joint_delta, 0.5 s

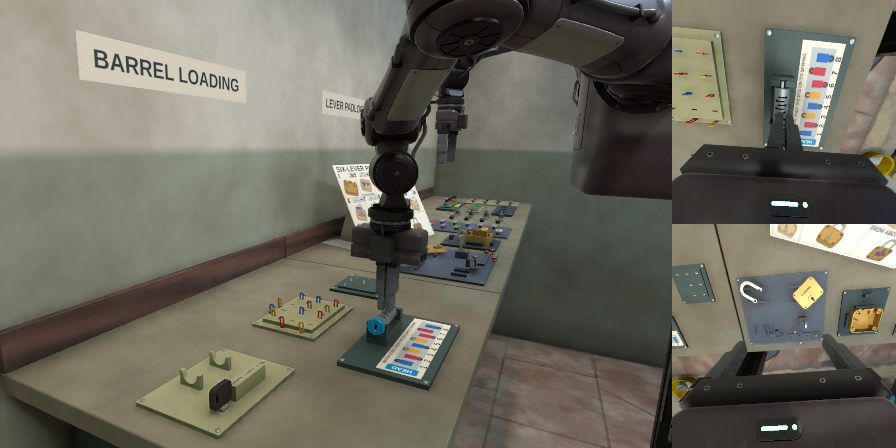R joints -18 132 24 117 -70 35 139, 417 -316 286, 0 0 -100, 0 -100 0, 110. L joints 99 55 -116 119 -71 -5 62, 389 224 73, 0 0 -100, -100 1 0, 2. Torso joints 784. Base. Camera 185 856 325, 42 -89 -19, -90 -43 3

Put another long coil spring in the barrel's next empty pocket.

L494499498497505495497498
